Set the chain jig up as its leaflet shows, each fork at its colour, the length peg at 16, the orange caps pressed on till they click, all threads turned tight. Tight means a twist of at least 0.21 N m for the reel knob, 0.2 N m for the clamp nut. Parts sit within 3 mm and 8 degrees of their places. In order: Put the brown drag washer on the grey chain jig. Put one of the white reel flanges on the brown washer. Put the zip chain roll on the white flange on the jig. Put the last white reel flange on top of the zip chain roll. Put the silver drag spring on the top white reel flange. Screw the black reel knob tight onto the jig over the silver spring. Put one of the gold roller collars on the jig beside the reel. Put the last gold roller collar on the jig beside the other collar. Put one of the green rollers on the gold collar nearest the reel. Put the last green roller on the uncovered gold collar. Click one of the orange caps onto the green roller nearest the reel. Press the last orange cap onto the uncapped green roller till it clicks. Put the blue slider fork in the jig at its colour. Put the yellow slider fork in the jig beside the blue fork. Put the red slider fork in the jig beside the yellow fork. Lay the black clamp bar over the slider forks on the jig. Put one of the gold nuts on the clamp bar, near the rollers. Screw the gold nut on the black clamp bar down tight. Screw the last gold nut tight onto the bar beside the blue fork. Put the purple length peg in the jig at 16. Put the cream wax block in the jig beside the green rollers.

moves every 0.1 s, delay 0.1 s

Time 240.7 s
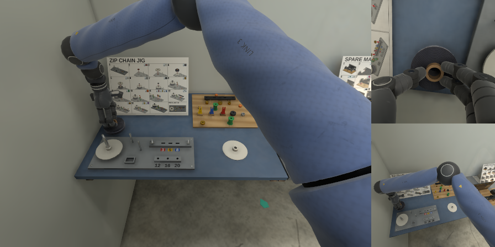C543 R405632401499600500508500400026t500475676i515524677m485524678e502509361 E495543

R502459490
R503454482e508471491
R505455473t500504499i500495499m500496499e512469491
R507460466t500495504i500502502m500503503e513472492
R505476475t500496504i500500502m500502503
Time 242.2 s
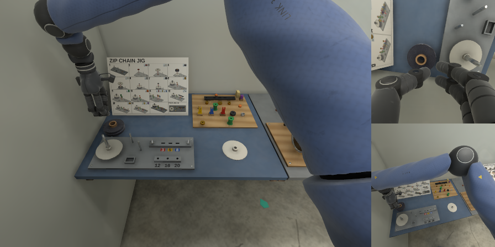C543 R407608389499600500508500400017t500479677i515518678m485519678e510491357 E495543

R496524512500500500500m500505500
R496527514
R497528514
R497526512
R497521509
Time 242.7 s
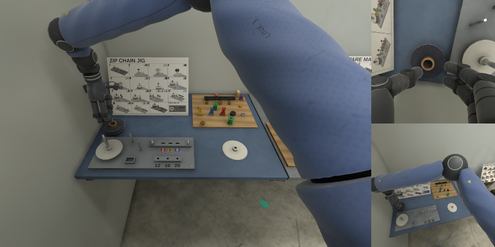C543 R406621395499600500508500400039t500469677i515530678m485530678e506501359 E495543

R498516505
R499509502
R500504500
R500500499500500500500
hold
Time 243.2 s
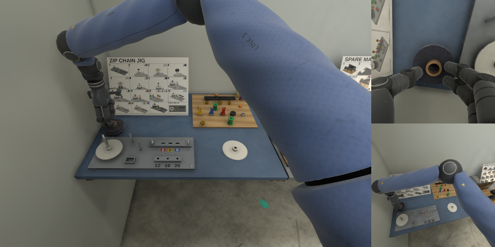C543 R405629398499600500508500400039t500469677i515530678m485530678e504506361 E495543

hold
R500505500
R500511500
R500512500
R500508499
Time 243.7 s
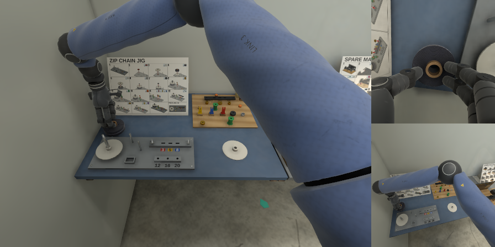C543 R405631399499600500508500400039t500469677i515530678m485530678e503508361 E495543

hold
hold
R500499499
Re496499498
hold
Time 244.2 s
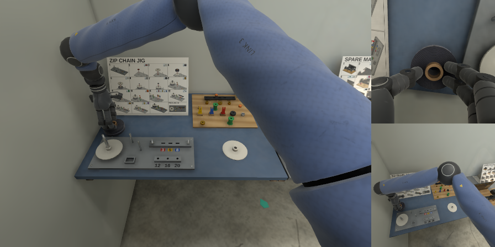C543 R405633399499600500508500400039t500469677i515530678m485530678e503509362 E495543

hold
hold
hold
Rt500505500i500495500m500495500
hold
Rt500505500i500495500m500495500
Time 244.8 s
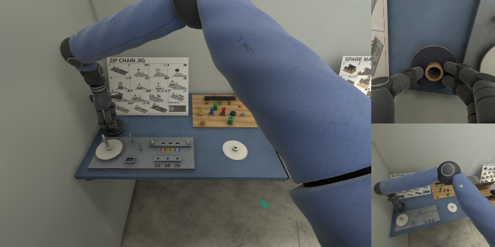C543 R405633399499600500508500400034t500471677i515528678m485528678e503508361 E495543

Rt500505500i500495500m500495500
Rt500505500i500495500m500495500
Rt500499500i500500499m500499500
Rt500506498i500496498m500496498
Rt500512496i500491497m500491497
Rt500517494i500488497m500488496
hold
R500495499i500488496m500488496
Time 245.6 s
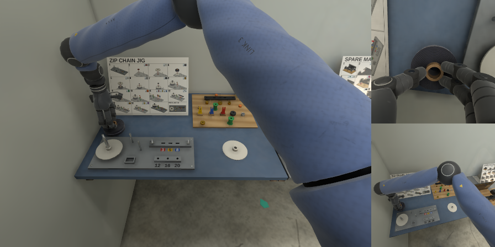C543 R405633399499600500508500400025t500476677i515524678m485523678e503508361 E495543

R500490499
R500480498
R500470497
R501460493
R503454488
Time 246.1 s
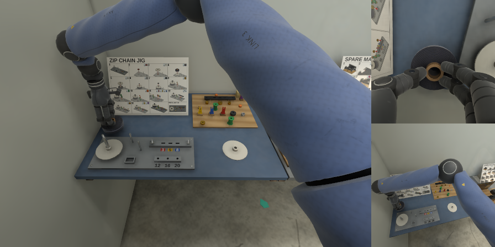C543 R405626398499600500508500400025t500476676i515523678m485523678e504504360 E495543

R504452480
R506456470
R508465461
R509474455e516479495
R509484451
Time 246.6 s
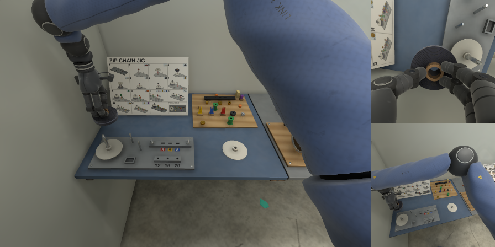C543 R407605386499600501508501400025t500476676i515523678m485523678e511489356 E495543

R510493450
R509501456
R506506467
R503507480
hold
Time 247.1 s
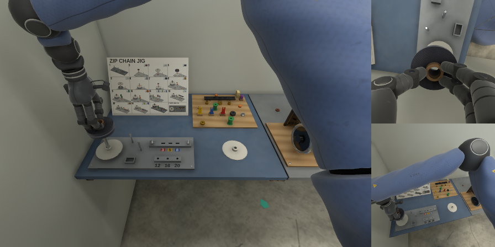C543 R412602364499600501508501400025t500476676i515523678m485523678e518485356 E495543

R500500496
hold
hold
hold
R499499499500500499500
R499500499
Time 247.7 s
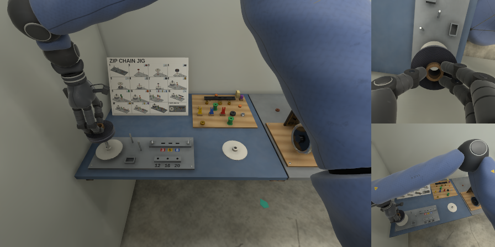C543 R412603362499600500508500400025t500476676i515523678m485523678e518486356 E495543

R499501499501500499500
R500502500
R500505499
R500509499
R499515499e495508503
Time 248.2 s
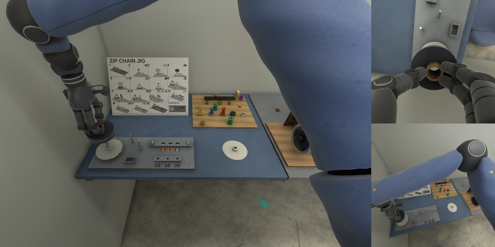C543 R412605362500600501508501400025t500476676i515523678m485523678e517486356 E495543

R499520499
R500523499
R500523499
R500522499
R500522498
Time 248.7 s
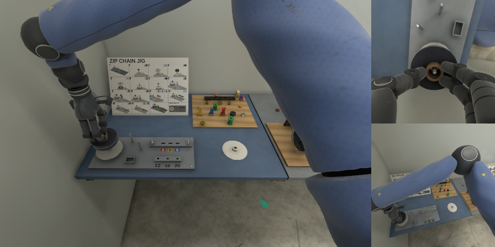C543 R412616362501600501508501400025t500476676i515523678m485523678e515492359 E495543

R500517498
R499512499
R500510499
R500510499
hold
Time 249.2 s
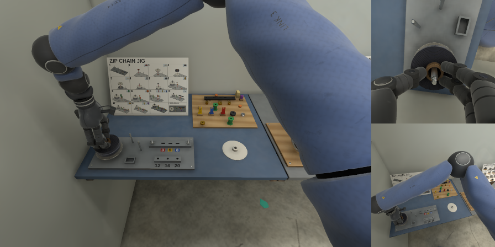C543 R412625362501600501508501400025t500476676i515523678m485523678e513498361 E495543

hold
R500499499
R500499499
Rt500512496i500491498m500491497
Rt500504499i500497499m500497499
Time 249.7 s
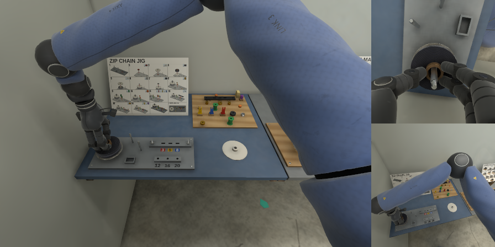C543 R412627362500600501508501400025t500476676i515523678m485523678e513499361 E495543

R500498499t500499500i500501500m500501500
R500497499t500498500i500502500m500502500
R500495499t500497500i500503500m500503500
R501486499t500496500i500504500m500504500
R505476499i500503500m500504500e507484495
R519470500
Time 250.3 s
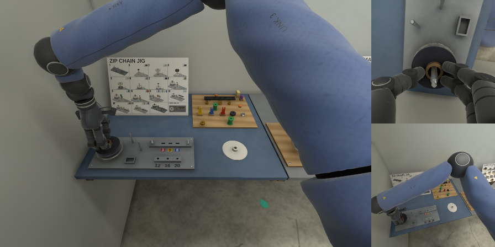C543 R412624362500600501508501400033t500472677i515527678m485526678e514498361 E495543

R535471500
R548479501t500499500
R552488501
R554496501e551494504
R553499501e550495502
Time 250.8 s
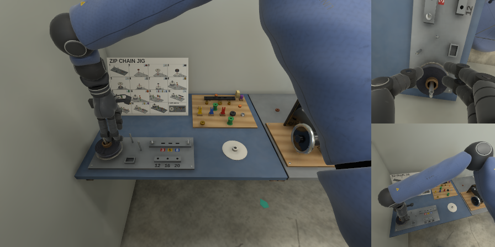C543 R431613362500600502508502400037t500469677i515529678m485529678e533489361 E495543

R553501500e550498502
R553503500e550501501
R554505501e551503500
R553505501e551504498
R553506501e550504497
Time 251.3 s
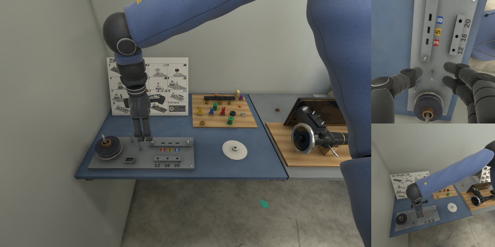C543 R459614363500600501508501400037t500469677i515529678m485529678e560487361 E495543

R553508500499500499500e550506495
R552508500e550508494
R552509501e550509492
R552509501e550508490
R552510500e550509488
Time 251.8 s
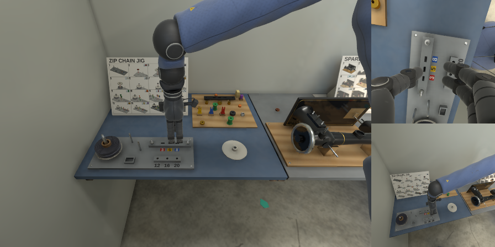C543 R487618364499600501508501400037t500469677i515529678m485529678e587490358 E495543

R552510500e550511486
R552510501e550512484
R552511501e550513482
R552512501e549514480
R552512500e548515478
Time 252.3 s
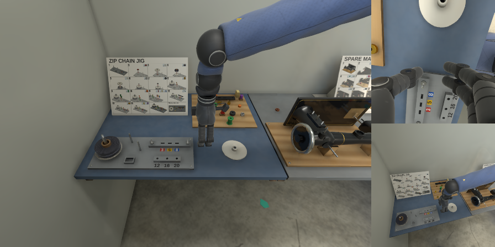C543 R514624365499600501508501400037t500469677i515529678m485529678e613495350 E495543

R551512501500500500500e547516476
R550513500e545517475
R547514500e541517476
R537512500500500499500
R526510499
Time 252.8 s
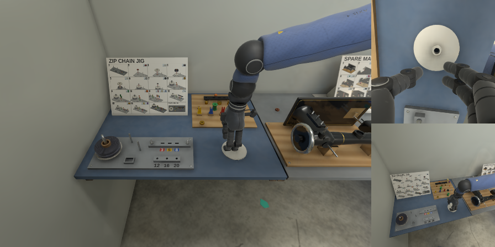C543 R541632366499600500508500400037t500469677i515529678m485529678e637503337 E495543

R513505499
R504501499
hold
hold
hold
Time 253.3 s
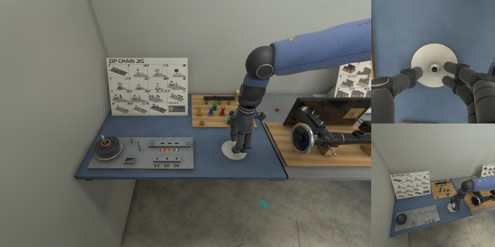C543 R548635366499600500508500400037t500469677i515529678m485529678e642506333 E495543

hold
R499498499
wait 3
R498503499t500502500i500499500m500499500
R498507499t500506498i500496499m500496499
R499509499t500504500i500497500m500497500
R499508500500500500500t500504499i500497499m500497499
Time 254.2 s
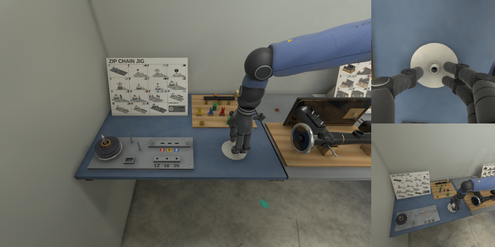C543 R547636366500600500508500400034t500471676i515528678m485528678e641507334 E495543

R499506499t500508497i500493498m500493498
R499504499t500501500i500499500m500499500
Rt500504499i500497499m500497499
Rt500498501i500501501m500502501
Rt500503500i500498500m500498500
